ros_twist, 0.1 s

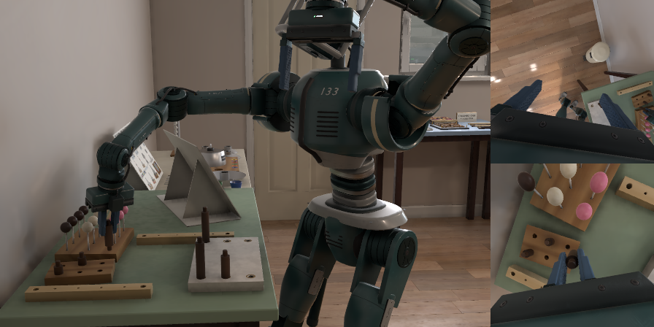R 585 -271 116, 1 -28 -96, -100 -3 -1, 20. L 451 352 508, 20 8 -98, 42 -91 1, 110. Base. Camera 1102 1010 567, -59 -78 -21, -80 60 -2

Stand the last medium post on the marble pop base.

right_twist: {linear: {x: -0.196, y: 0.112, z: 0.051}, angular: {x: 0.01, y: -0.02, z: -0.52}}
right_gripper: {position: 0.014}
left_twist: {linear: {x: 0.000, y: 0.000, z: 0.000}, angular: {x: 0.00, y: 0.00, z: 0.00}}
left_gripper: {position: 0.110}
cmd_vel: {linear: {x: 0.000, y: 0.000}, angular: {z: 0.00}}
